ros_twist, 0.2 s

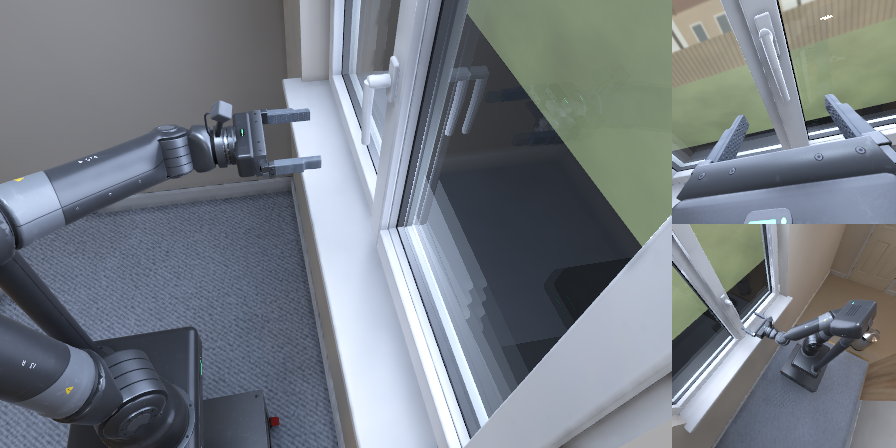R 422 251 1324, 100 0 0, 0 -100 -1, 110. Camera 337 -356 1841, 14 62 -77, 98 -19 3

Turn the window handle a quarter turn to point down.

finished: true
